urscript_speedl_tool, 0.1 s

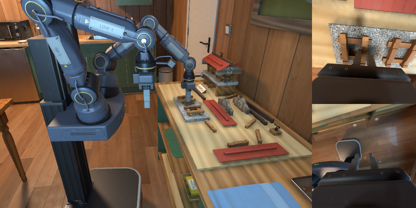R -36 327 678, 0 100 0, 2 0 -100, 29. L 191 549 1177, 0 100 0, 15 0 -99, 15. Base. Camera 610, -1 44 90, 100 1 0

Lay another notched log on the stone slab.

speedl(in_tool([0.000, 0.000, 0.000, 0.00, 0.00, 0.00]), a=5) # right
rq_move(188) # right
speedl(in_tool([-0.004, 0.000, 0.022, 0.00, 0.00, 0.00]), a=5) # left
rq_move(255) # left
set_base([0.000, 0.000, 0.00])
